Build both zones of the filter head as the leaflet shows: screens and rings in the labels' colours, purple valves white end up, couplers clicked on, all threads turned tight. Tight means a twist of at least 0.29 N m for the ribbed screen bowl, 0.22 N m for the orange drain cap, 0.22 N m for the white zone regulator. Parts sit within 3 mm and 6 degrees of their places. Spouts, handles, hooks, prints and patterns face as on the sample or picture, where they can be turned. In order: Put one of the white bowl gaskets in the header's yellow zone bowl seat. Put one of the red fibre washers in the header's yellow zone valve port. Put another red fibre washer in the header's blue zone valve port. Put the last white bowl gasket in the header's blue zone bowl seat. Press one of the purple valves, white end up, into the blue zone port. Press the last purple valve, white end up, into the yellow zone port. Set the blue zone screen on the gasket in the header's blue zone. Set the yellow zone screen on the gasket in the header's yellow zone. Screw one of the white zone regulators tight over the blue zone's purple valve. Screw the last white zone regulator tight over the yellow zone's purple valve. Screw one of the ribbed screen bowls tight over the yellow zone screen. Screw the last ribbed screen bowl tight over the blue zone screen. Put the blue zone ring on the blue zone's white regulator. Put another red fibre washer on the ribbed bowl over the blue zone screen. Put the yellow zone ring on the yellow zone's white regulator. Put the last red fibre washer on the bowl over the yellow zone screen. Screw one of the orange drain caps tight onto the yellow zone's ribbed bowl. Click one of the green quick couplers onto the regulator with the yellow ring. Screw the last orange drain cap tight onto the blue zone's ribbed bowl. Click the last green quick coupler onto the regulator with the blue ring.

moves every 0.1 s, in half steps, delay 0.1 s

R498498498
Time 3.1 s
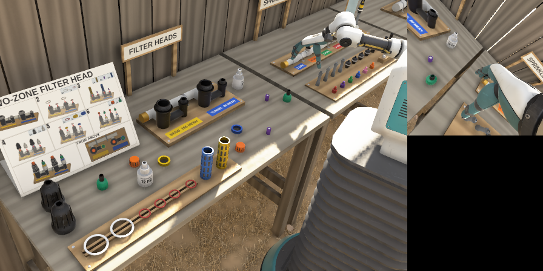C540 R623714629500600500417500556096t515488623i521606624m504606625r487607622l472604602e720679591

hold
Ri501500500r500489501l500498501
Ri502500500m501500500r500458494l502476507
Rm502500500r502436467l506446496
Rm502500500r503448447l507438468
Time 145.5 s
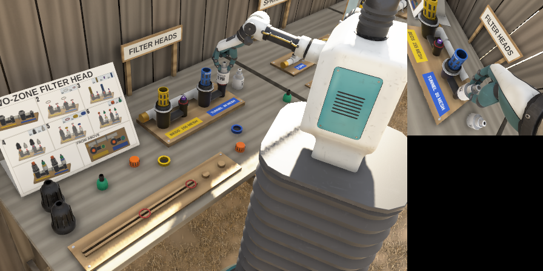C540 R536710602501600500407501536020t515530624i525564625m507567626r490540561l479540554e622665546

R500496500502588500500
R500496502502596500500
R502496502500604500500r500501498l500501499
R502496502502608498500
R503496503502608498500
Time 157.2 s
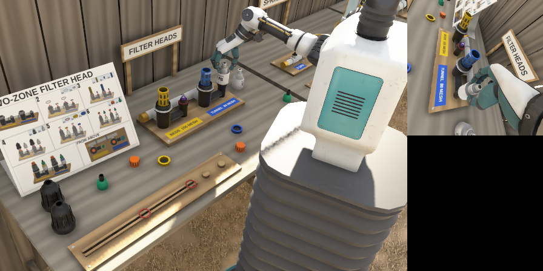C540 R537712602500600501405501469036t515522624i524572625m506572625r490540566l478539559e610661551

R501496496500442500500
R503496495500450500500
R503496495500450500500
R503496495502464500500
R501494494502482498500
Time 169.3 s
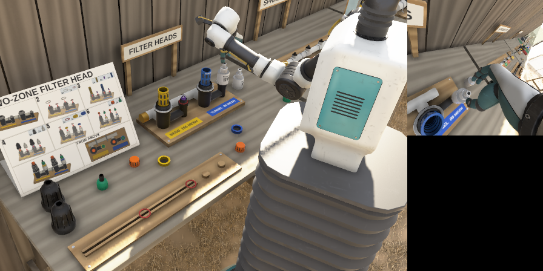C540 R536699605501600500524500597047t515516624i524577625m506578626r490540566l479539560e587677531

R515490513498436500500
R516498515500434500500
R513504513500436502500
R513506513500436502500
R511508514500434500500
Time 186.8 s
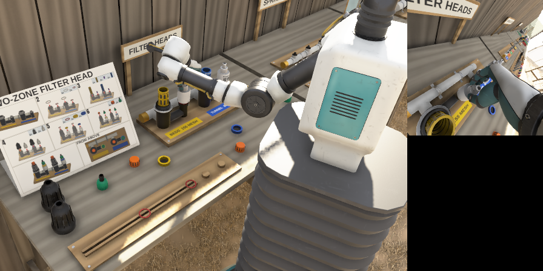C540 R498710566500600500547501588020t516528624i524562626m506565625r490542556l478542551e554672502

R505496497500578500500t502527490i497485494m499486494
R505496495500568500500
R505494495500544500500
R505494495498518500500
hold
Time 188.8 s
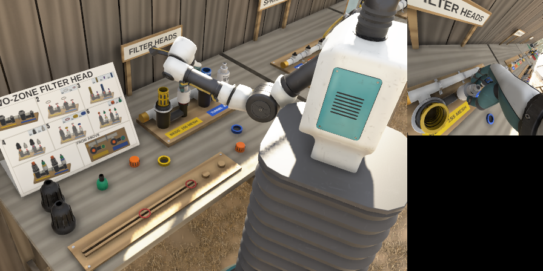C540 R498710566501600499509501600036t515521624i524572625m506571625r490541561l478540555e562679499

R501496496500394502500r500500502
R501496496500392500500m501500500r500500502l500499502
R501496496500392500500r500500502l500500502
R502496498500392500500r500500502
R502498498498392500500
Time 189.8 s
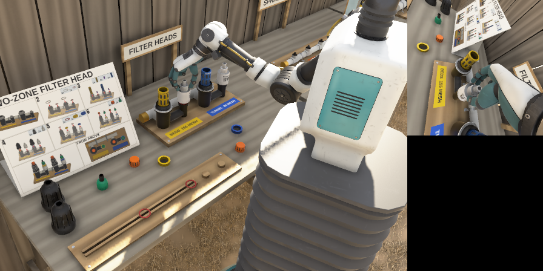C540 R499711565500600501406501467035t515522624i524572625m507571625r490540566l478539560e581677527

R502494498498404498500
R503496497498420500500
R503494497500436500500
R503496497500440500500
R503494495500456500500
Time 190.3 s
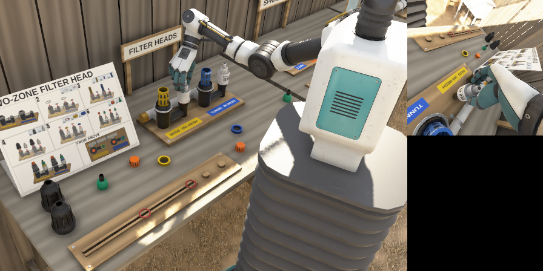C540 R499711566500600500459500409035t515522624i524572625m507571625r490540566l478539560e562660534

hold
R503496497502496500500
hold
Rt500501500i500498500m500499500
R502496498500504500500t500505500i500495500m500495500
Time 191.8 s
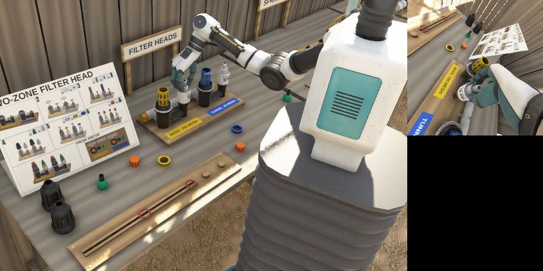C540 R499711566501600500418500442020t515529624i524563625m506565625r490540563l479539557e576672531

R498496498500608500500t503525491l501500498
R498496500500608500500r500501497l500500498
R500496500502608500500
R500496502502608500500r500501497l500500498
R502496502502610500500
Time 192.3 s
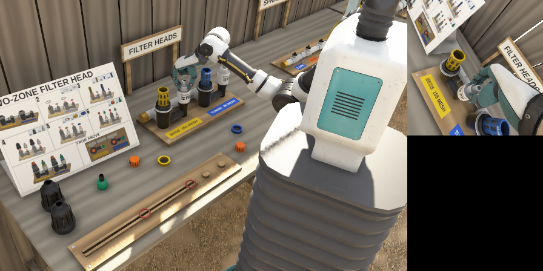C540 R498711566500600499407500537020t515529624i523563625m505565625r490541559l479539554e583685514

R502496502502608498500t501526490m500487494r500501498l500501498
R502496502502608498500
R504496501502608498500
R504496501502608498500t501522493i499488497m501489496r500501499l500501499
R504496501502608500500t500519494i499489497m501490497
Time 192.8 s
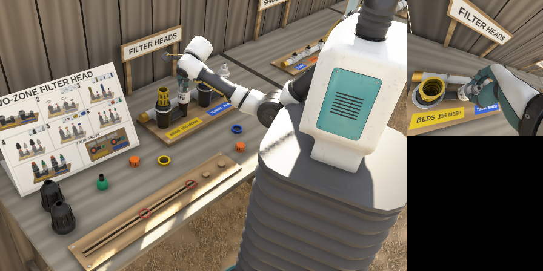C540 R498711566500600499491501600020t515529624i523563625m505564625r490542557l478540552e564680499

R504496501502608500500t501522493m500489496r500501499l500501499
R504496499502608498500t502526491i498488496m499488495
R506496499500598498500t503528490m499487495
R506496499500582500500m500487494
R504496499500572500500
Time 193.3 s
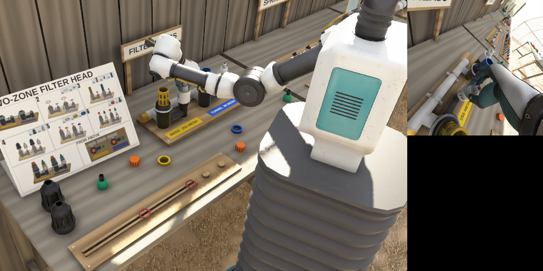C540 R498711567500600500570500571020t514528624i524562625m506564625r490543556l478541551e549665505

R505494497500556500500
R505494497500530500500
hold
hold
R503494495500500500500t506528490i497489496
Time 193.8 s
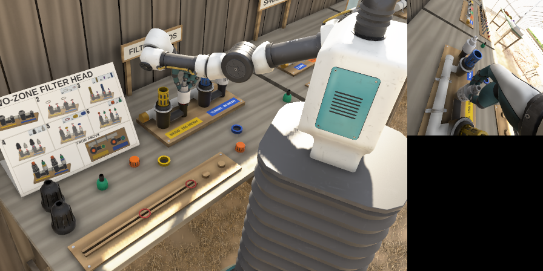C540 R498711567501600501592499538020t513528624i525561625m507564625r490543556l478542551e541652511

hold
hold
hold
R503496497498490502500t504525491i498489496m499488495
R503496497498476502500t502512497i499495498m499495498
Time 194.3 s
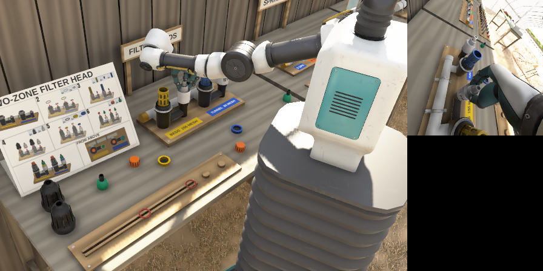C540 R498711567501600501592499538020t514528624i524562625m507564625r490543556l478542551e540651511

R503496497498450502500t500499500i500501500m500501500
R502496500500428500500t499498500i500502500m500503500
R502496498500414500500t498496500i500504500m501505500
R502498498500400500500t498495500i500509500m500507500r500498502l500499501
R502498498500392502500i500507500m500505500r500498506l501498505
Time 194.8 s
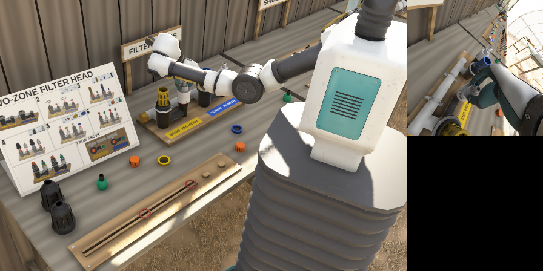C540 R499710567500600500564500577027t516524625i524564625m507567625r490543556l478542551e551668504

R499498496500392502500t500498500r500500505l500499504
R499498496500392500500t501500500r500499504l500499503
R500496498502392500500t501501500r500500502l500500502
R502496498502390502500r500500502
R501496496500392502500m499500500r500500502l501500502
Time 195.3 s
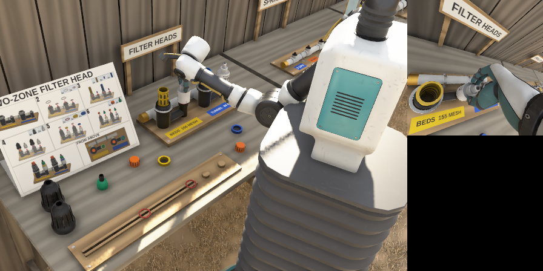C540 R499711567501600500461500592035t515521625i524571625m507572625r490541562l478540556e573685501

R501496496498390500500r500500502
R501496496498392500500r500500502l500500502
R501496496498392502500r500500502l500500502
R501498496498392500500
R502496498498392500500
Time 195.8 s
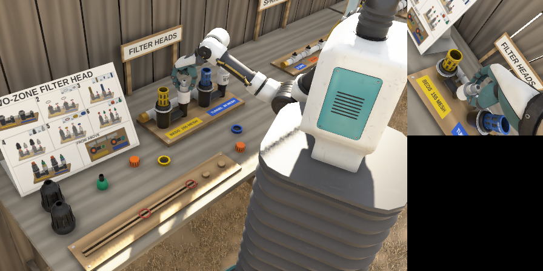C540 R499711566501600500404501526035t515522625i524571625m506572625r490541565l478540558e584684516

R502496498498394500500
R502494498498394500500
R502494498498396500500
R501494496498404500500
R501494496498424500500
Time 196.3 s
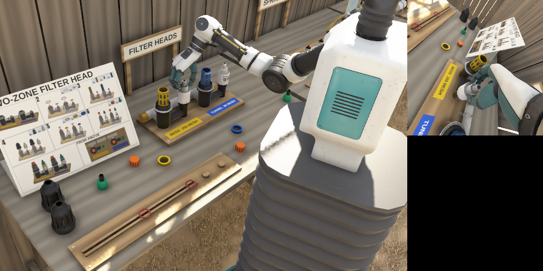C540 R499711566501600501425501434035t515522625i524571625m506572625r490541566l478539559e573670532

R502494498500440500500
R503496497500448500500
R503496495500454500500
R503494495502470500500
hold
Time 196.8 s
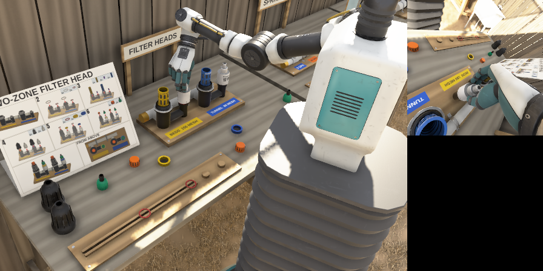C540 R499711566500600499475499403035t515522625i524571625m506572625r490541566l478539559e554651534

hold
hold
hold
hold
R502498498
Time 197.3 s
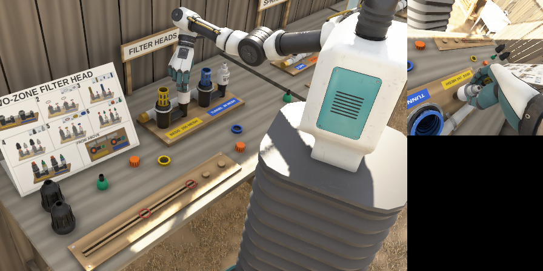C540 R499711566500600500477500403035t515522625i524571625m506572625r490541566l478539559e554651534

hold
hold
R503496495
hold
Rt500506500i499496500m500495500
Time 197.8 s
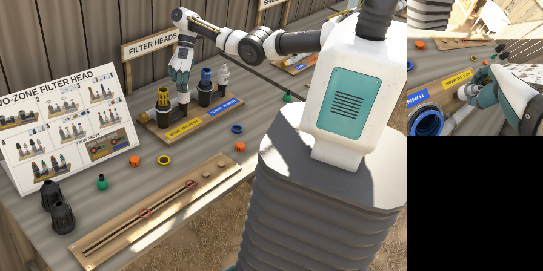C540 R499711566500600500477500403035t515522625i524571625m506572625r490541566l478539559e554650534

R501496496500506500500
R501496494500510500500t500506500i500496500m500495500
R501496496500514500500t500505500i500496500m500495500
R501496496500520500500t500500499i500496500m500495500
R501496496500538500500i500496500m501500500
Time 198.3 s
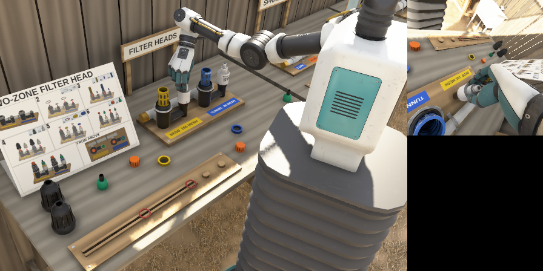C540 R499711566501600500469500405025t515527625i524566625m506566626r490541566l478539559e556654534

R501496496500558502500i500495500
R503496497500570502500t501508499i500498500m500496499
R502498498500584500500t502519496i499494498m499490497r500500498l501500498
R500498498500600500500t503528491i498490496m499486494r500500497
R500498498500608500500t504528490i498487495m499485493l501500497
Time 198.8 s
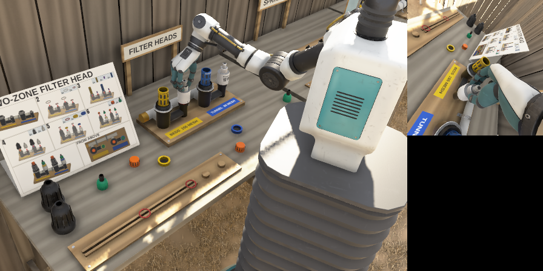C540 R499711566501600500414501450021t515529624i524563625m506565626r490541564l479540558e578674530

R498498498500608500500t503528490i498486495m499484493r500500497
R498496498500608500500t503527490r500500497l500500498
R498496498502608502500l500500498
R498498500502608500500r499500497l500500498
R500496500500606500500
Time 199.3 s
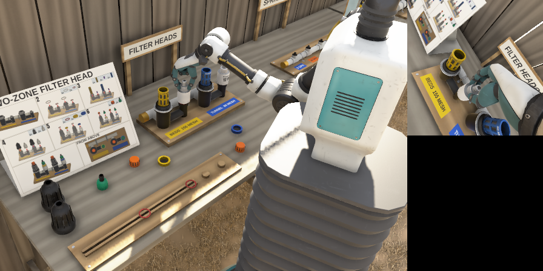C540 R498711566500600499411500545020t515529624i525562625m506565625r490540560l479540554e582685512

R500496502502608500500m500485494r500501497l500501498
R500496502502610498500
R502496502502608498500
R502496502502608500500r500501498l500501498
R502496502502608500500
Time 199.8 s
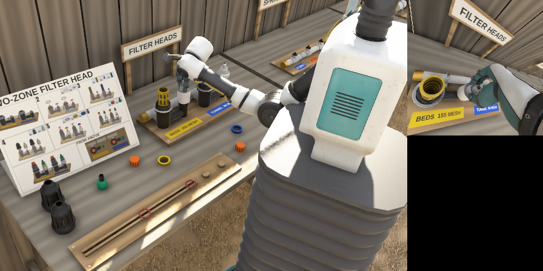C540 R498711566500600499489501599020t515529624i525562625m506565625r490541557l478541552e566682499

R502496500502608500500
R504496499502608500500r499501499
R504496499500606498500
R504496499500590498500
R504496499500574500500
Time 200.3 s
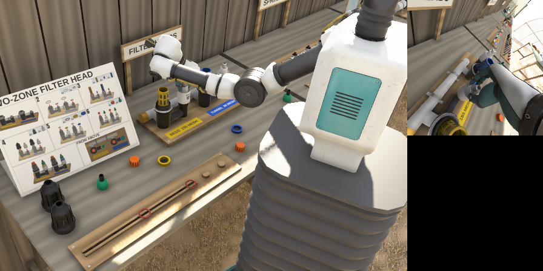C540 R498711566500600500570500572020t515529624i525562625m506565626r490542556l478541551e551668504

R503496497500566500500
R503496497500546500500
R503496497500520500500
hold
hold
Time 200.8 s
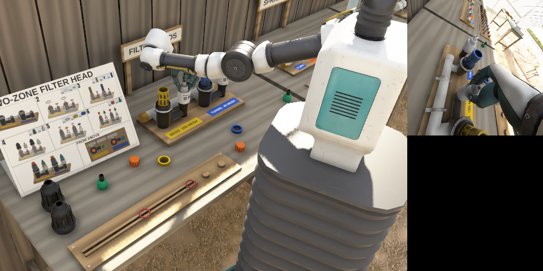C540 R498711567500600500592500539020t515529624i525562625m506565626r490543555l478541551e540651511

R503496497500490500500t502519494i498491497m500490496
R503496497500478500500t500504499i499498499m500498499
R503496497500454502500t500499500i500502500m500502500
R502496498500432502500t499497500i500504500m500504500
R501496496500416500500t499495500i500507500m500507500r500500501l500500501
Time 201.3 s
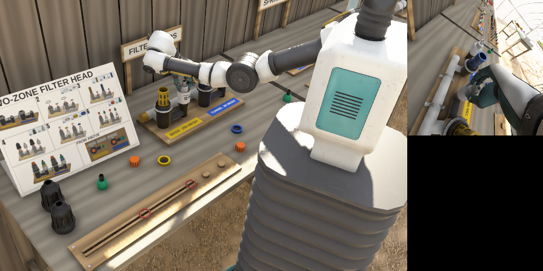C540 R498711567499600500580501560024t516526625i525564625m506566626r490543555l478541551e544659508

R501498496502404500500t499494499i500507500m500507499r500500503l500499504
R501498496502394500500t500496500m500503500r501497505l501497504
R501498496500392500500t500499500i499502500r500498506l500499504
R502496498500392500500r500499503l500500502
R502498498500390500500r500500502l501500502
